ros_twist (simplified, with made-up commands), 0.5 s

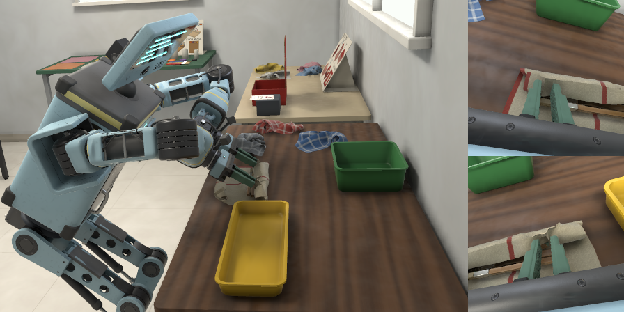R 531 -74 44, 83 1 -56, 1 -100 0, 16. L 525 92 42, 83 1 -55, 0 -100 -1, 16. Base. Camera 674 -1431 645, -13 93 -35, 99 11 -6

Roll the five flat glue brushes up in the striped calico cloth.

right_twist: {linear: {x: -0.054, y: -0.003, z: 0.010}, angular: {x: 0.00, y: 0.26, z: -0.02}}
right_gripper: {position: 0.016}
left_twist: {linear: {x: -0.047, y: 0.003, z: 0.009}, angular: {x: 0.01, y: 0.26, z: -0.02}}
left_gripper: {position: 0.016}
cmd_vel: {linear: {x: 0.000, y: 0.000}, angular: {z: 0.000}}
